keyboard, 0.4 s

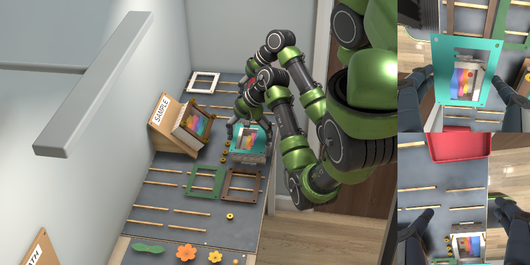R 129 1034 1434, 0 100 0, 97 0 -23, 113, tips 0 -65 145, 12 65 147, -12 64 147. L 78 1029 1209, 0 100 0, -97 0 23, 104, tips 0 60 146, 12 -61 147, -12 -61 147. Base. Camera 1128, -5 63 77, 100 8 0

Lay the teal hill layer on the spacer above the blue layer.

R> x1 L> d10 f15 w41 x15
